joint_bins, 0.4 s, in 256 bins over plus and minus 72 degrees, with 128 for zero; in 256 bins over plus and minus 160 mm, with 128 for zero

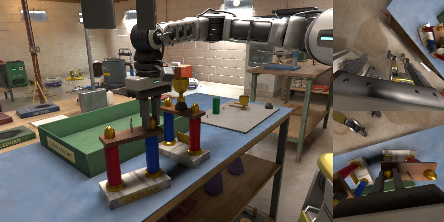R joints 97 20 -98 86 -83 85 98, 475 -53 1032, 0 0 -100, 55 84 0, 23. L joints 138 54 -108 95 -61 109 -139, 396 289 1262, 0 0 -100, 0 -100 0, 110. Torso joints 477. Base. Camera 316 516 1245, 19 -93 -30, -98 -19 -3

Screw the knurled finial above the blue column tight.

131 127 123 127 132 125 219 42 128 128 128 128 128 128 128 255 128 128 128 128
